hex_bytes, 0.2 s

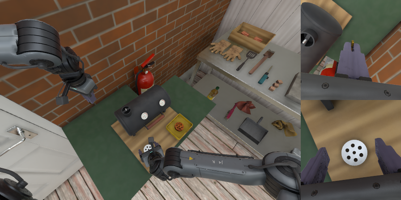R -12 722 129, -25 84 49, 89 0 45, 82. L -251 453 280, 0 100 0, -94 0 35, 3. Base. Camera 796, 0 85 52, 100 0 0

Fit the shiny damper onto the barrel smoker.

83381F8268008008001FE800800800800800800FF0800800800
